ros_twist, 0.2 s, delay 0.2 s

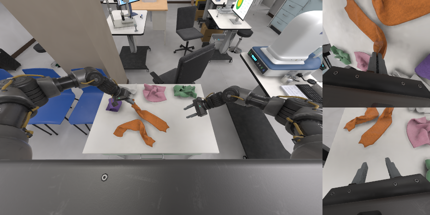R 482 -178 908, -3 72 -69, 96 21 17, 50. L 550 203 938, 6 -47 -88, 19 87 -45, 3. Base. Camera 119 0 1553, 53 0 -85, 0 -100 0

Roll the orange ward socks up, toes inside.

right_twist: {linear: {x: 0.000, y: 0.000, z: 0.000}, angular: {x: 0.00, y: 0.00, z: 0.00}}
right_gripper: {position: 0.050}
left_twist: {linear: {x: 0.020, y: 0.092, z: -0.105}, angular: {x: 0.13, y: 0.00, z: 0.33}}
left_gripper: {position: 0.002}
cmd_vel: {linear: {x: 0.000, y: 0.000}, angular: {z: 0.00}}
